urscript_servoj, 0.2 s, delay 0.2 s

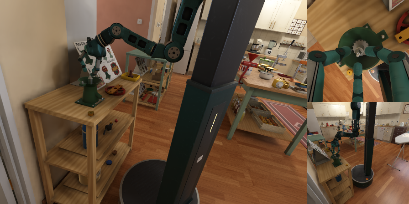R joints -44 0 108 7 -54 161, 382 294 172, 25 12 -96, -49 -84 -24, 32, tips 0 -24 152, 21 12 152, -22 12 152. Torso joints 829. Base. Camera -400 632 438, 62 -66 -43, -67 -73 15
servoj([-0.7767, -0.0037, 1.8792, 0.1191, -0.9348, 2.8145])
rq_move(199)
set_thumb([0.000, -0.024, 0.152])
set_index([0.021, 0.012, 0.152])
set_middle([-0.022, 0.012, 0.152])
set_torso([0.829])
set_base([0.000, 0.000, 0.0000])

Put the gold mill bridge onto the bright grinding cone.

servoj([-0.5047, -0.0453, 1.9583, 0.4979, -1.1162, 2.3069])
rq_move(172)
set_thumb([0.000, -0.033, 0.152])
set_index([0.028, 0.016, 0.152])
set_middle([-0.029, 0.016, 0.152])
set_base([0.000, 0.000, 0.0003])
